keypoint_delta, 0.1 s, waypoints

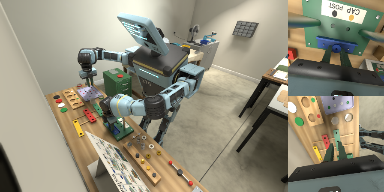R -378 540 885, 0 100 2, 75 -1 66, 15. L -189 716 632, 2 100 1, 63 0 -78, 27. Base. Camera 761, 3 58 82, 100 -5 0

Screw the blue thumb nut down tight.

R500500501 L499500503480500495520500505 B500500500
